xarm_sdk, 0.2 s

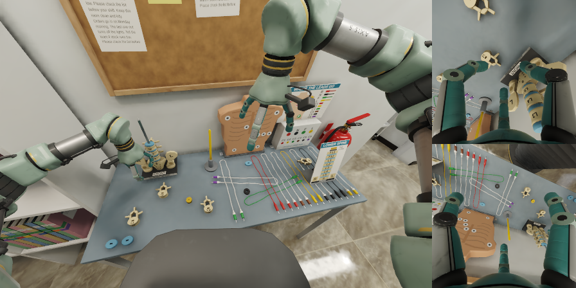R 432 -134 1220, 0 0 -100, 0 100 0, 142, tips 0 -82 147, 71 41 147, -71 41 147. L 491 318 951, 1 -1 -100, 24 97 -1, 63, tips 0 40 147, 34 -20 147, -34 -20 146. Base. Camera 109 -1 1470, 72 -1 -69, -2 -100 0
right.set_servo_cartesian([432.4, -133.6, 1219.7, -180.0, -0.2, 180.0])
right.set_gripper_position(850)
right.move_thumb(0.0, -81.9, 146.7)
right.move_index(70.7, 40.8, 146.7)
right.move_middle(-70.7, 40.8, 146.7)
left.set_servo_cartesian([490.7, 318.0, 950.7, -179.5, 0.6, 165.9])
left.set_gripper_position(379)
left.move_thumb(0.0, 39.6, 146.9)
left.move_index(34.5, -20.0, 146.6)
left.move_middle(-34.2, -20.0, 146.1)
base.move(0.0, 0.0, 0.0)

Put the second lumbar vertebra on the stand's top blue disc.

right.set_servo_cartesian([432.3, -133.1, 1219.7, -180.0, -0.1, 180.0])
right.move_thumb(0.0, -81.8, 146.7)
left.set_servo_cartesian([462.3, 280.2, 878.1, -180.3, 0.1, 159.5])
left.set_gripper_position(381)
left.move_index(33.9, -20.6, 146.3)
left.move_middle(-34.2, -20.4, 146.1)
base.move(0.0, 0.2, 0.0)
